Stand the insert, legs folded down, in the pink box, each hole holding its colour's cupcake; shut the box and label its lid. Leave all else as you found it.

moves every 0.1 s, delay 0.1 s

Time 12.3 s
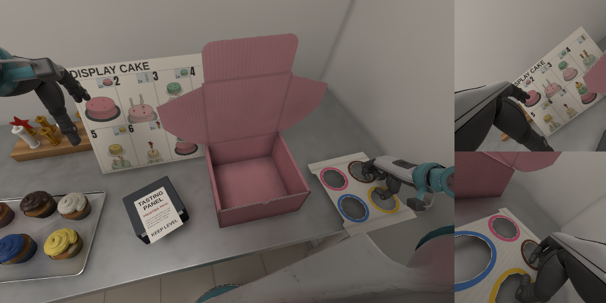C552 R598631316499600503477497597016t516521607i518560608m506544565e607577221 L426565322505600505527503404096t515512623i521394624m504394625e375535250 E479552

hold
hold
R500500501
hold
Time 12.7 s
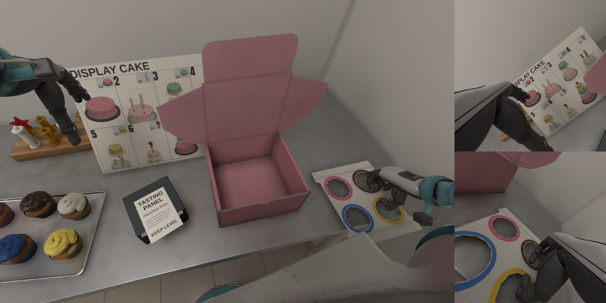C552 R599632314499600503477497597016t516521607i518560608m506544565e607577218 L426565322505600505527503404096t515512623i521394624m504394625e375535249 E479552

R500501500
R500505500
R500509500
R500510500
R500508500t500501499i501497499
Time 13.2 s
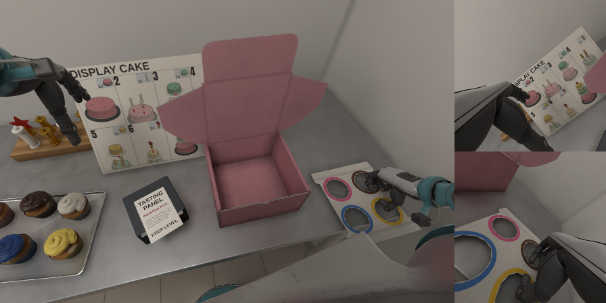C552 R599635314499600503477497597016t516521607i518560608m506544565e606578219 L426565322505600505527503404096t515512623i521394624m504394625e375535249 E479552

R500504500t500501500i500499500
Rt500499500i500501500
Rt500498500i500502500
Rt500497500i500503500
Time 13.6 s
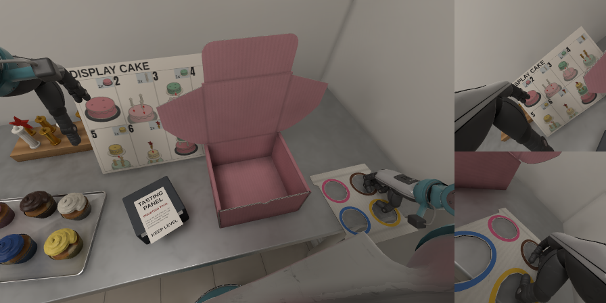C552 R599636314499600503477497597016t516521607i518560608m506544565e606578219 L426565322505600505527503404096t515512623i521394624m504394625e375535250 E479552

Rt499493502i499512499m500500504
Rt498489510i497517500m500500506
Rt498492508m500500506
Rt497492507m500500505
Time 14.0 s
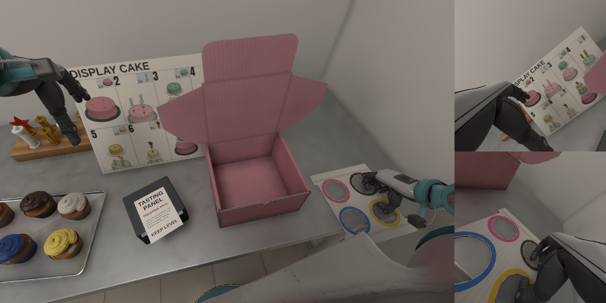C552 R599635314499600504477496597028t516516611i517575608m506544569e606578219 L426565322505600505527503404096t515512623i521394624m504394625e375535250 E479552

Rt498491504m500500504
R502504497500501500500t498490503
R502496497t497489503
R502487497t498488503
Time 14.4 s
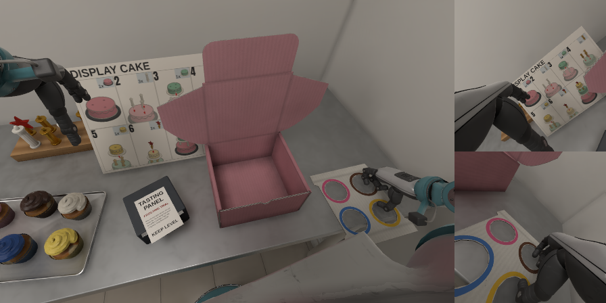C552 R599634314499600503478497597033t514513615i516579609m506544574e606577219 L426565322505600505527503404096t515512623i521394624m504394625e375536250 E479552

R500479500t501494501
R499478500t502503497
R499487500t502507495
Rt502507494
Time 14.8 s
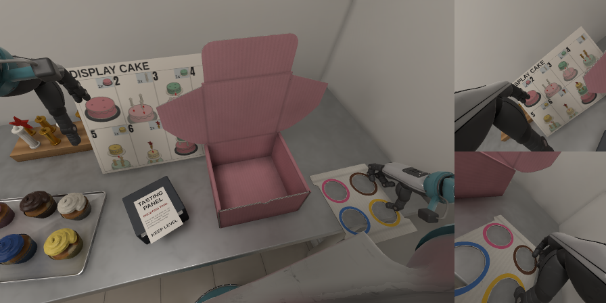C552 R599626314499600503478497597039t514507615i516579609m506544574e608575218 L426565322505600505527503404096t515512623i521394624m504394625e375535249 E479552

Rt501506494
hold
Lt500499500i500501500m500502500
R495500501508499499500 L499496501t500496501i500505501m500505500
R488499502518498497500 L497491502500501501500i500506501m500505500
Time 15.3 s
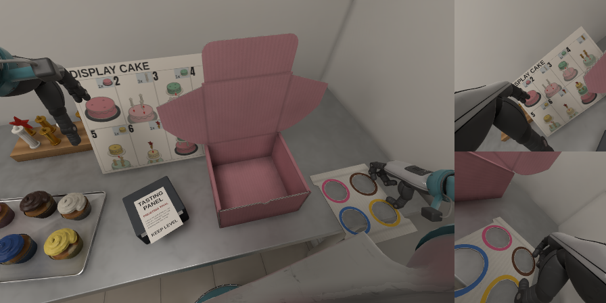C552 R599626314499600504478495597032t515514608i516579609m506544574e606575216 L426565322505600504527503404096t515511623i521396625m504395625e375535250 E479552

R477499502524498497500 L495489502500502501500t500496501i500503501m500501500
R468501502525498497500 L492489503500502500500t500492502i500504501m500501500
R460503500525499498500 L490491502500502500500t500498500i500501500m500501500
R454504497525500499500 L489493499499502501500t500496501i500502500m500502500
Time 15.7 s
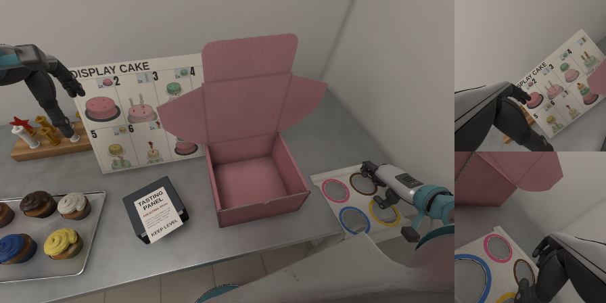C552 R588626316503593537474465590032t515514608i516579609m506544574e590582205 L423561323505600504525503403090t515505625i521401626m504398625e375533249 E479552

R451503491525501499500 L487494495t500490501i500506501m500504500
R452502486524502500500 L487494492500501501500t500501500i500499500m500502500
R455500479524503501500 L487493487500502501500
R458499473524504501500 L487493484500502501500i500496499
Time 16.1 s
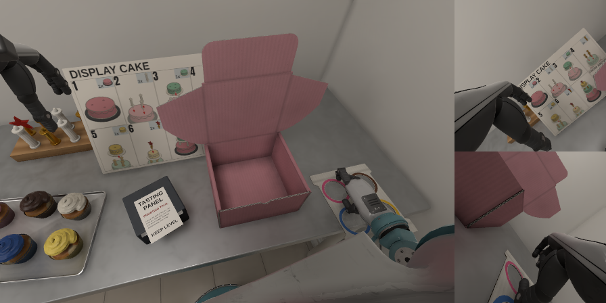C552 R568626313505574567475436573032t515514608i516579609m506544574e584579197 L418558320503600504523503403084t515501626i521403626m504401625e372533244 E479552

R461497468524504503500e504497500 L487494481499502501500t500503499
R464495465525503504500e506504507 L488494479
R472494465524504504500e506509512 L490493478500502501500
R479495466523505505500e501515514 L491494479500502501500
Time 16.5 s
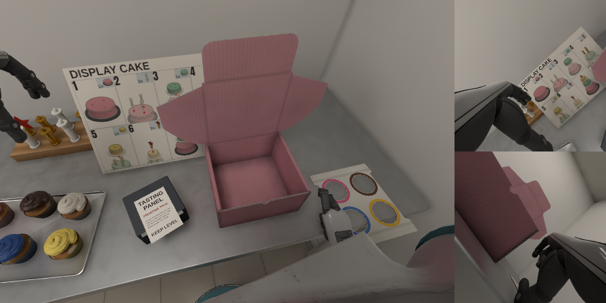C552 R552624300508547588481414547032t515514608i516579609m506544574e585580199 L412555312502600503520503402089t515505624i521401625m504401625e368532235 E479552

R485496473523505506500e497522519 L493495483
R491498481523505507500e492526520 L496497488499501500500
R496499490516504505500e491519514 L498499494
L499500498499501500500
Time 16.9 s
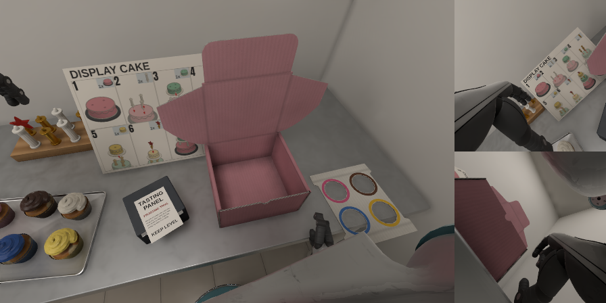C552 R546621289513517598492402519032t515514608i516579609m506544574e583588205 L410553306501600503518503402090t515506624i521401625m504401625e366531230 E479552

hold
hold
hold
hold
hold
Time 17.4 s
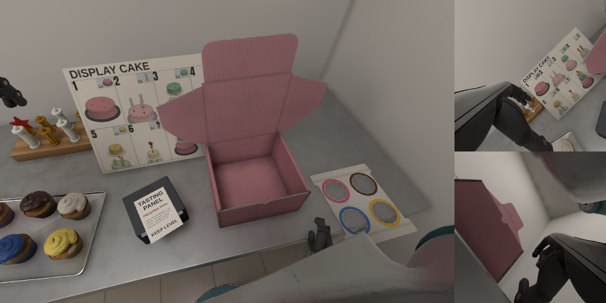C552 R546621289513515598492402516032t515514608i516579609m506544574e582589206 L410553305502600502517502401090t515506624i521401625m504401625e366531230 E479552

B498498496
B494494488
B489489478
B483484467
B478480458
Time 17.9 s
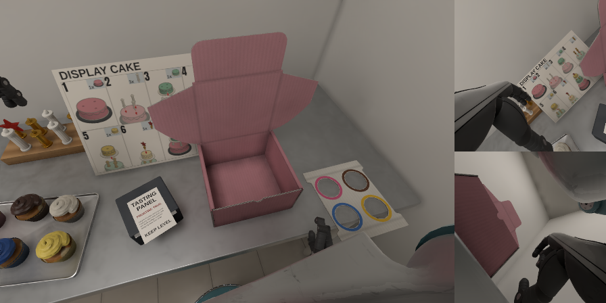C552 R547621289513515598492402516032t515514608i516579609m506544574e584588204 L410554305502600502517502401090t515506624i521401625m504401625e368531231 E479552

B474476450
B470472443
B467469436
B464468430
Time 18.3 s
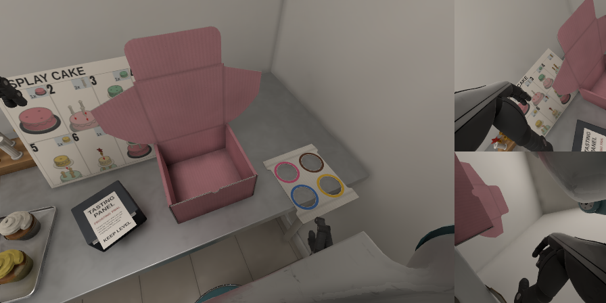C552 R547621289513515598492402516032t515514608i516579609m506544574e585588202 L410554305502600502517502401090t515506624i521401625m504401625e369531232 E479552

B461466426
B460465424
B459464423
B459464422
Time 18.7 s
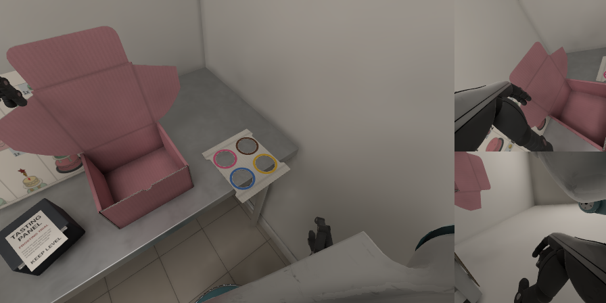C552 R546621289513515598492402516032t515514608i516579609m506544574e585588202 L410553305502600502517502401090t515506624i521401625m504401625e369531233 E479552

B460464423
B461466426
B463467430
B466469434
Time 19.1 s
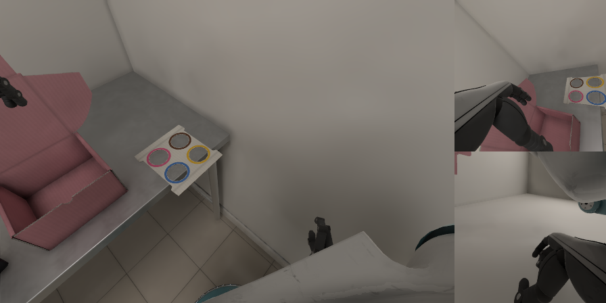C552 R546621289513515598493402516032t515514608i516579609m506544574e584588202 L410553305501600502517502401090t515506624i521401625m504401625e369531232 E479552

B470472441
B473476448
B477480456
B482484465
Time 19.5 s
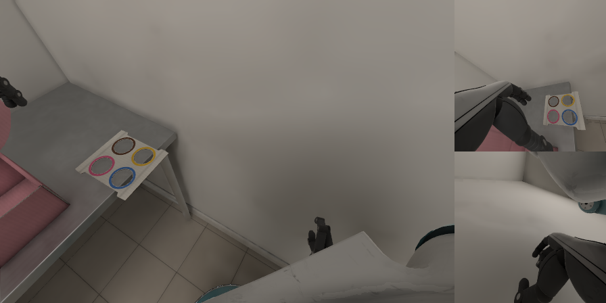C552 R546621289513515598493402516032t515514608i516579609m506544574e583588204 L410553305501600502517502402090t515506624i521401625m504401625e367531231 E479552

B488488475
B493492485
hold
hold
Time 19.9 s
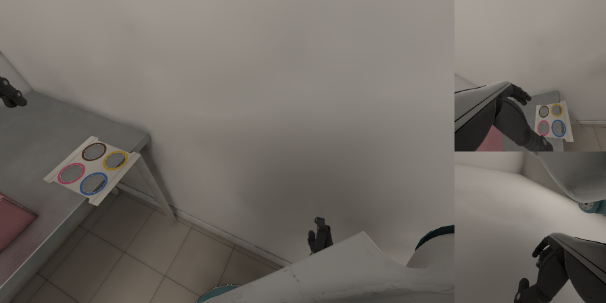C552 R546621289513515598493402516032t515514608i516579609m506544574e582588206 L410553305501600502517502402090t515506624i521401625m504401625e366531230 E479552

hold
hold
hold
R500501500 L500501500
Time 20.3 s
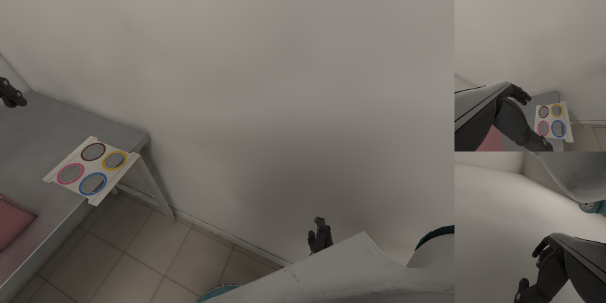C552 R546621289513515598492402516032t515514608i516579609m506544574e582588206 L410553305502600502517502401090t515506624i521401625m504401625e366531230 E479552

R500506500e493504494 L499507501e500515505
R500514500e486510490 L500515501e500531510
R500522500e483516490 L500523501e500540513
R499526500e483519493 L499526501e500541511
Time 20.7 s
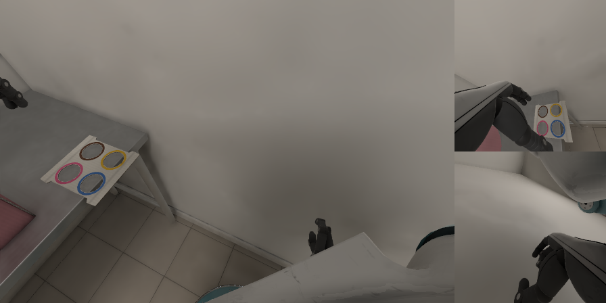C552 R547622288513515598492402516032t515514608i516579609m506544574e578589202 L410554305502600502517502402090t515506624i521401625m504401625e367538232 E479552

R500527500e483520495 L500527500e500541511
R500524500e485518496 L500524500e501538511
R500518500e487515495 L500518499e501532512
R500510500e489509493 L501509499e501523512
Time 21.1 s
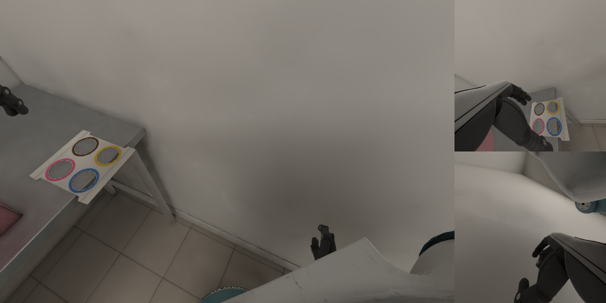C552 R548623285513515598492402516032t515514608i516579609m506544574e573587197 L411555301502600502517502402090t515506624i521401625m504401625e368545233 E479552

Re492503495 L501502499e502512508
hold
hold
hold
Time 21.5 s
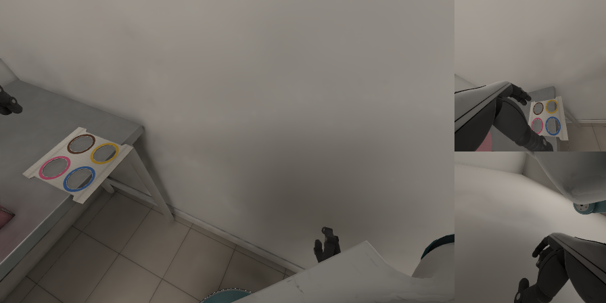C552 R548621284513515598492402516032t515514608i516579609m506544574e571584194 L412553300502600503517502402090t515506624i521401625m504401625e369544234 E479552

hold
E503499
E519492
E547481
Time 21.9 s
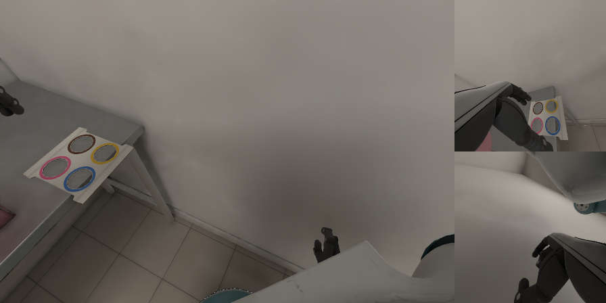C552 R549621283514515598493402516032t515514608i516579609m506544574e571584194 L412553301502600502516502401090t515506624i521401625m504401625e369545235 E480552

E580467
E610455
E630447
E639443
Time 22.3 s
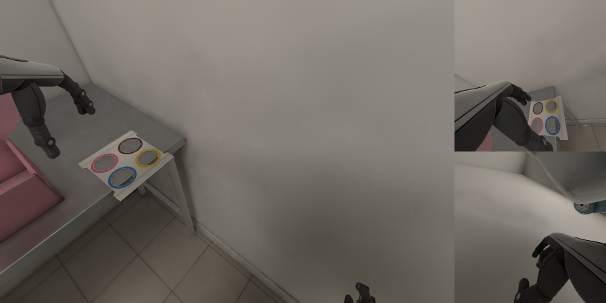C543 R564624259547515587499402518032t515514608i516579609m506544574e553588167 L442556323502600502481502402090t515506624i521401625m504401625e379548277 E500544

E633446
E615453
E585465
E550480
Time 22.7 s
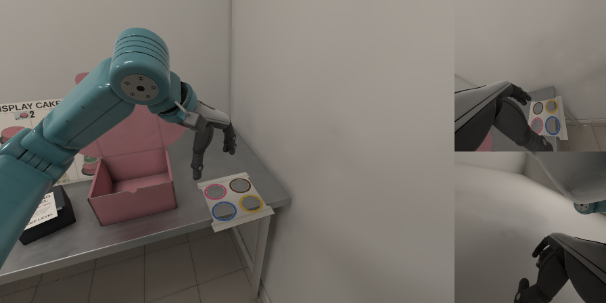C530 R571630215586515548508402516032t515514608i516579609m506544574e513593143 L501562334503600500432502427090t515506624i521401625m504401625e423553329 E532530

hold
hold
hold
hold
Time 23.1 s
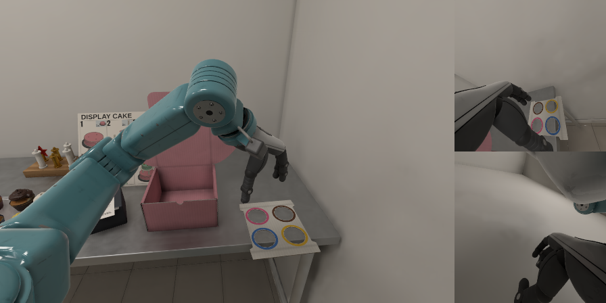C528 R569631206592515537510402515032t515514608i516579609m506544574e503594141 L515563332503600500423502436090t515506624i521401625m504401625e436554336 E539528

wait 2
Rt501500500i500501501
Rt516509503i500511504m500500508
Rt541528501i502529507m498513535
Rt551548489i506550496m497559550
Rt538562473i510550485m498602522
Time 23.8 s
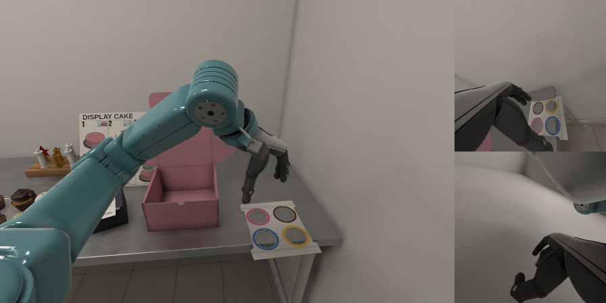C528 R569631206592515537510402515029t544530612i516600616m505548598e502594141 L515563332503600500423502436090t515506624i521401625m504401625e436554336 E539528

Rt507563464m500590495
Rt487545473i506513489m501550480
Rt485523486i503504495m501514490
Rt490505500i502497503m500492506
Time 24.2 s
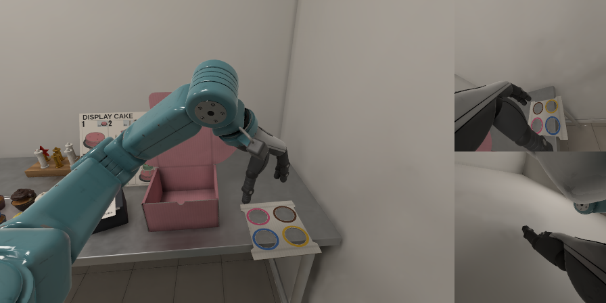C528 R569631206592515537510402515030t564599576i526641599m504647608e502594141 L515563332503600500423502436090t515506624i521401625m504401625e436554336 E539528

Rt493493510i502490510m500446520
Rt488485517i502477519m501402494
Rt480480516i501473518m501409452
Rt480485509m500449439
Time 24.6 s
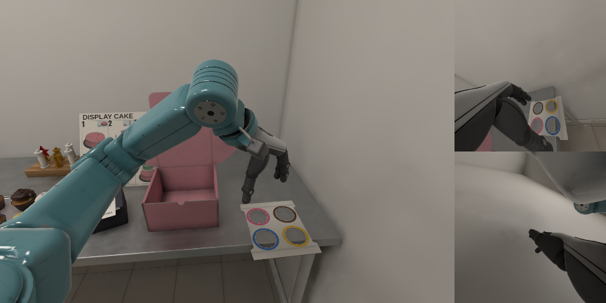C528 R569631206592515537510402515000t551591588i529626613m506568618e502594141 L515563332503600500423502436090t515506624i521401625m504401625e436554336 E539528

Rt485492503i500489506
Rt493497501i500496502
Rt498497502m500500496
R499501502499498501500t500497501 L500500500500499500500
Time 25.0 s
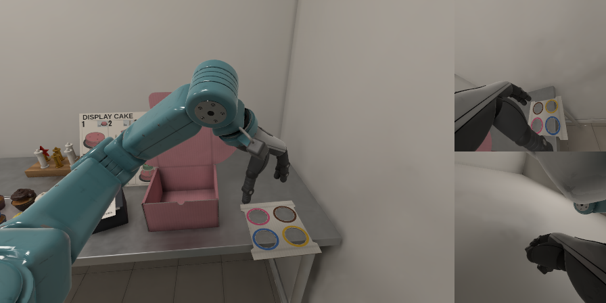C528 R569631206592515537510402515000t532581594i529610621m506540565e503594141 L515563332503600500423502436090t515506624i521401625m504401625e436554336 E539528

R496503508496491505500e511494485 L500500500500495500500
R494506515494484510500 L501500501500491500500e504492501
R492511520493480513500 L502502503500488500500e503489501
R490516524493480513500 L503503504500487500500e504487501
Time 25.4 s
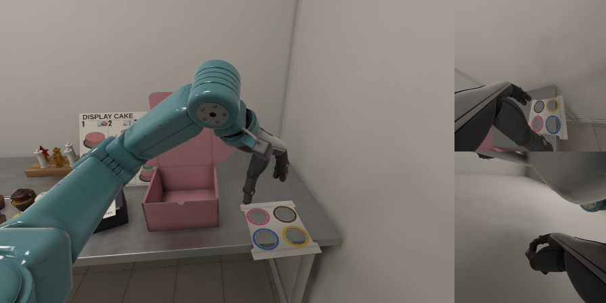C528 R567633211583526550517404522000t533578595i529610621m505540564e508591134 L515563333503600500429502429090t515506624i521401625m504401625e437552337 E539528

R489519529493480514500 L504505506501487500500e505487501
R490521533494481515500 L505507508501487500500e505489501
R489521537495481516500 L505510510500487500500e505493501
R488520540496482517500 L506512511500487500500e508498501
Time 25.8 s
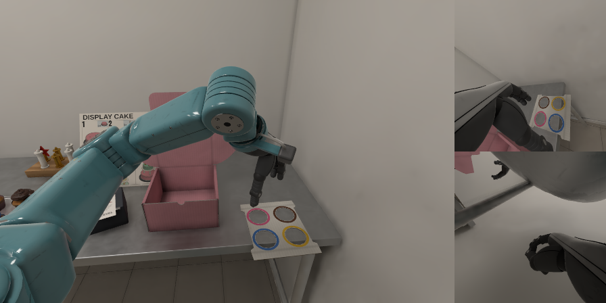C528 R561642224559546567528411537000t533578595i529610621m505540564e517594132 L517566335502600501444502417090t515506624i521401625m504401625e439548337 E539528

R488518543496482518500 L507515513500488501500e511502501
R488515546497483519500 L509518514500488500500e509502501
R488511549497483519500 L509521516500487500500e508501501
R488507551498484520500 L510522517501487500500e510503501
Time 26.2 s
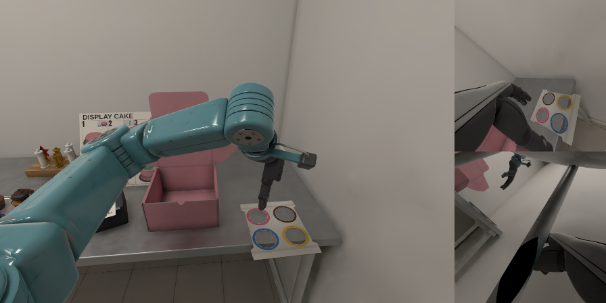C528 R555650243526561575539422550000t533578595i529610621m505540564e527602137 L520573341502600501460502408090t515506624i521401625m504401625e443548338 E539528

R488503553499485521500 L511525518501487500500e513508500
R489498555499486521500 L511528519500487500500e513511500
R490494555499486521500 L511530521500487500500
R490490555500487522500 L511532521500488500500
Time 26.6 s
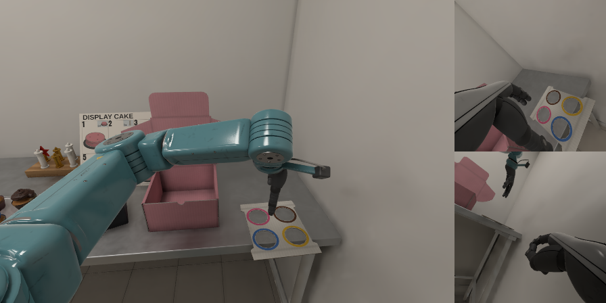C528 R549651266491565576548436560000t533578595i529610621m505540564e538613150 L524583349501600502479502402090t515506624i521401625m504401625e449552338 E539528

R491485555501489523500 L511533521500488500500
R491482554501490523500 L511533521501488500500
R491479552502490523500 L511533521501489500500
R492478549502491524500 L511533520500492500500
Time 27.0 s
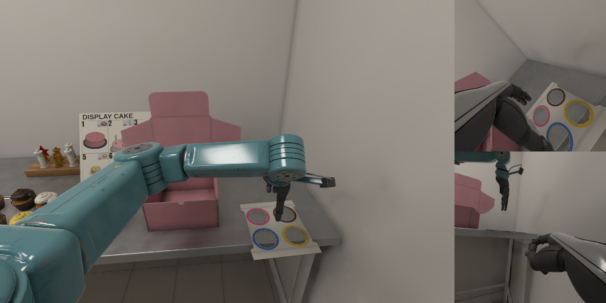C528 R543644289458555572556453568000t533578595i529610621m505540564e549619169 L529597358500600502497502400090t515506624i521401625m504401625e456558336 E539528

R494478545502493525500 L510532519500496500500
R494477543503494524500 L508531517
R494477544503495519500 L508533517
R495480540502497514500 L508533516
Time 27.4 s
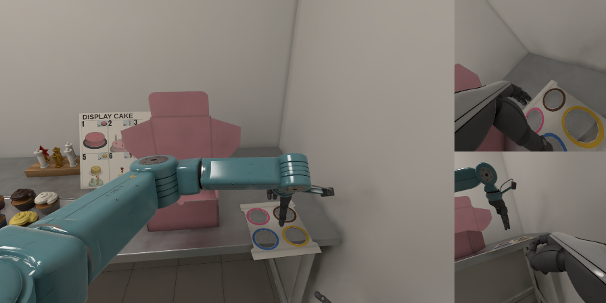C528 R540634308435534568561470573000t533578595i529610621m505540564e563618189 L533611366500600502502502400090t515506624i521401625m504401625e461564334 E539528

R496487525501499508500 L505521509
hold
hold
hold
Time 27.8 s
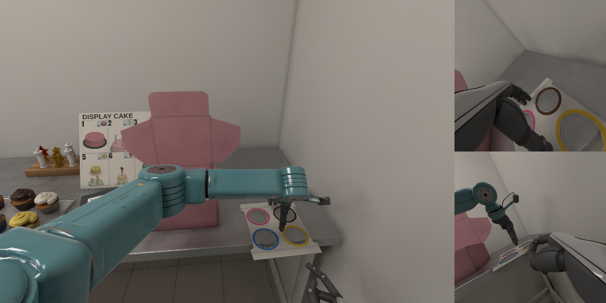C528 R538629317431526567563476574000t533578595i529610621m505540564e564617195 L535618369500600502502502400090t515506624i521401625m504401625e462567334 E539528

hold
hold
R491499506 L500512500
R483497512 L501523500
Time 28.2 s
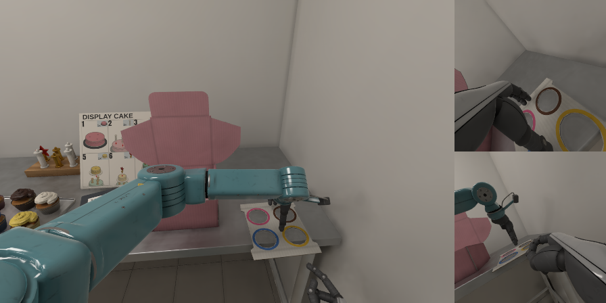C528 R538629317431526567563476574000t533578595i529610621m505540564e562618196 L535618369500600502502502400090t515506624i521401625m504401625e462567333 E539528

R479497514 L500523500
R481498514 L500516500
R487502512 L500513500
R495506512 L500517499m500499500
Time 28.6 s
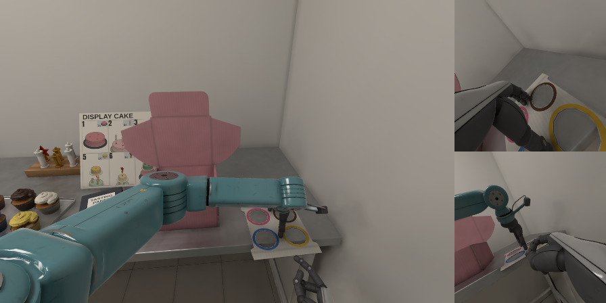C527 R530628323431526567563476574000t533578595i529610621m505540564e553619202 L535625370501600502502502400090t515507624i521401625m504402625e463570333 E539528

R499509512
R501510511 L499517498t501497501m501497501
R501508507 L499517498t502497501
Lt502496501m502496502
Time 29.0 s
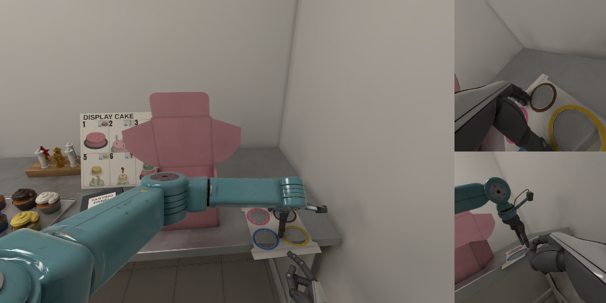C527 R529631327431526567563475574000t533578595i529610621m505540564e559616207 L536625370501600502502502400091t514508624i521401625m503403624e464570333 E539528

hold
Lm502495502
Lt503496501
Lt503495501
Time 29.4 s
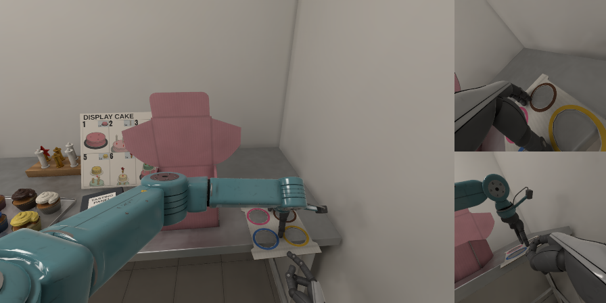C527 R529632327431526567563475574000t533578595i529610621m505540564e559616208 L536625370501600503503503400091t514507624i521401625m504402625e464570333 E539528

Lm502495501
R501502504 Lm502494501
Lt504495502
Lt504494502
hold
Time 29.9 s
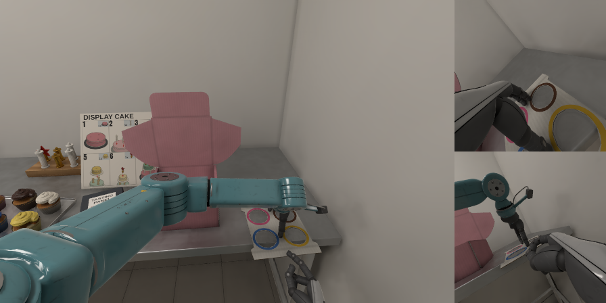C527 R529632328431526567563475574000t533578595i529610621m505540564e560616208 L536625370501600503503503400090t514507624i521401625m504402625e464570333 E539528

Lm503493501
hold
R501502503
R501506503e512494506 Lt504494501
R501510503e517491509 Lt504496501m501495500
R502512502e514492509 L499518498t502494501i500503500m500501500
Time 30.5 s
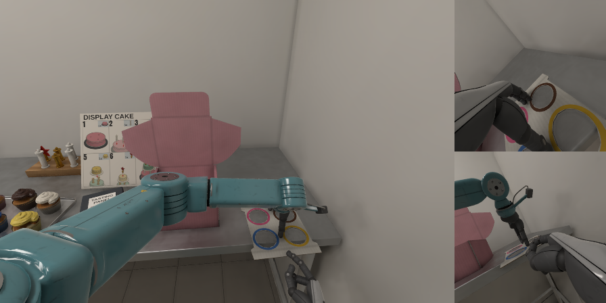C527 R529633328431526567563475574000t533578595i529610621m505540564e564614210 L536625370501600503502503400092t514507624i521401625m505398625e464570333 E539528

R501512502e509494508 Lt501489502i500507501m499504500
R501512503e506495508 L499518497t501485503i500509502m499506501
R501512504e504496508 Lt502487502i500505501
R500512505i497499501e502496509 L499518496t502490502i500502501m500506501
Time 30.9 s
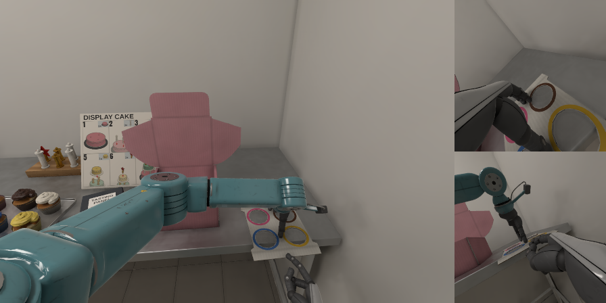C527 R529637328431526568563474573000t533578595i532611621m505540564e567612214 L536625370501600502502502400089t513505625i521406626m504397625e464571333 E539528

R500510506i496498501e500497508 Lt502488502i500503501m500508501
R500508506i493498501e499498506 Lt502486502i500505501
R500506505497499501500i492498501e498499503
hold
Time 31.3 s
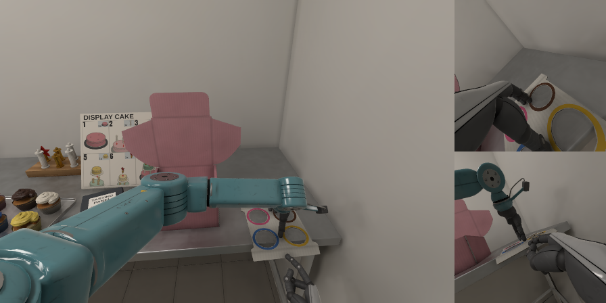C527 R529638329432525569563473573000t533578595i534610621m505540564e567611216 L536625370501600502502501400085t513503625i521407627m504399625e463570333 E539528

Ri492498501 Lt503488502i500503500
Ri493498501 Lt503490502i500502500
Ri493498501 Lt502491501i500501500m500503501
Ri492498501 Lt502493501i500500499
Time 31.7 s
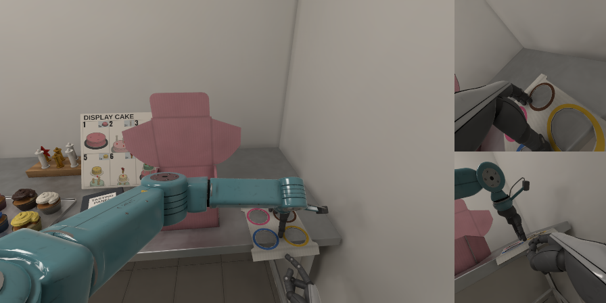C527 R529638329431525568563473573000t533578595i532610621m505540564e567611216 L536625370501600502502502400084t513503625i521407627m504401625e464571333 E539528

hold
Ri491498501 Lt502494501i500499500
Ri491498501 Lt502496500i500497500m500502500
Ri491498501 Lt502497500i500497500
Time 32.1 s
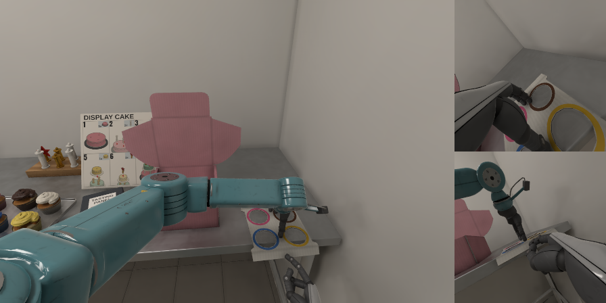C527 R529638330431525568563473573000t533578595i531610621m505540564e567611216 L536625370501600502502502400085t513503625i521407626m504401625e464571333 E539528

Ri491497501 Lt502498501i500497500
Lt502499501m500501501
L498518498i500498499
hold
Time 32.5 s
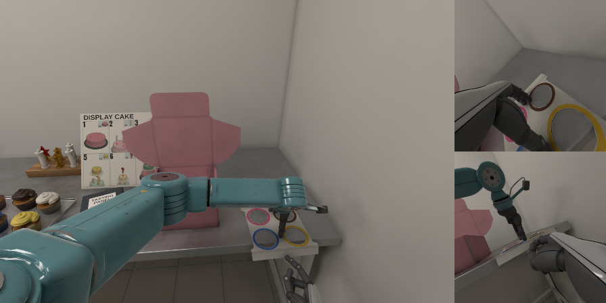C527 R529639329431525568563474573000t533578595i525609622m505540564e567611216 L536625370501600501502501400087t513504625i521404626m504401624e464571333 E539528

Ri496500500
Ri498502500 Li500499500
Ri499503499 Lt502499500
R499502505i500503499 L498518497t502500500i500499500
